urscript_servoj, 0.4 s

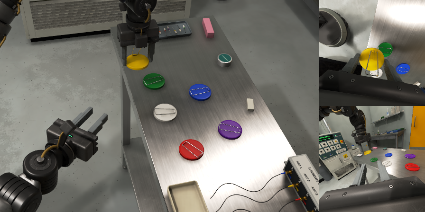R joints 84 4 -82 94 -13 1 -96, 474 260 158, -4 100 -9, 100 4 1, 33. L joints -16 131 11 101 -71 37 74, 419 540 115, 0 -1 -100, 69 72 -1, 68. Torso joints 555. Camera 922 -295 948, -31 61 -73, 87 50 5
servoj([1.4681, 0.0654, -1.4336, 1.6380, -0.2306, 0.0256, -1.6728]) # right
rq_move(179) # right
servoj([-0.2836, 2.2943, 0.1898, 1.7628, -1.2403, 0.6467, 1.2900]) # left
rq_move(97) # left
set_torso([0.555])

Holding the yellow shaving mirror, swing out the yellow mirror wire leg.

servoj([1.4695, 0.0643, -1.4328, 1.6370, -0.2316, 0.0262, -1.6712]) # right
servoj([-0.2508, 2.2609, -0.0507, 1.5392, -1.2251, 0.6759, 1.4278]) # left
rq_move(119) # left
